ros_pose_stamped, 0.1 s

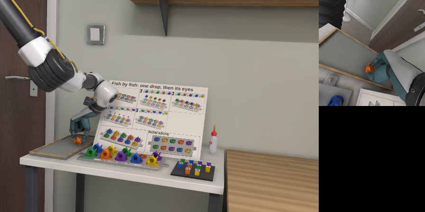R 357 -364 30, 0 0 -100, 28 96 0, 9, tips 15 30 124, 15 66 125, 6 44 65, -10 41 58, -22 41 53. Base. Camera -756 -734 336, 99 5 -13, 6 -100 6
pose: {position: {x: 0.3567, y: -0.3644, z: 0.0300}, orientation: {x: -0.141, y: -0.990, z: -0.002, w: 0.001}}
gripper: {position: 0.0094}
thumb: {thumb_x: 0.0154, thumb_y: 0.0305, thumb_z: 0.1240}
index: {index_x: 0.0148, index_y: 0.0661, index_z: 0.1249}
middle: {middle_x: 0.0062, middle_y: 0.0435, middle_z: 0.0654}
ring: {ring_x: -0.0098, ring_y: 0.0408, ring_z: 0.0583}
little: {little_x: -0.0215, little_y: 0.0406, little_z: 0.0528}
base: {forward: 0.0000, left: 0.0000, turn_left: 0.000}

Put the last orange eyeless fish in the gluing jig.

pose: {position: {x: 0.3558, y: -0.3659, z: 0.0435}, orientation: {x: -0.150, y: -0.989, z: 0.003, w: 0.008}}
gripper: {position: 0.0000}
thumb: {thumb_x: 0.0163, thumb_y: 0.0404, thumb_z: 0.1210}
index: {index_x: 0.0162, index_y: 0.0553, index_z: 0.1221}
middle: {middle_x: 0.0062, middle_y: 0.0435, middle_z: 0.0631}
ring: {ring_x: -0.0099, ring_y: 0.0411, ring_z: 0.0577}
little: {little_x: -0.0214, little_y: 0.0410, little_z: 0.0514}
base: {forward: -0.0001, left: -0.0002, turn_left: 0.000}
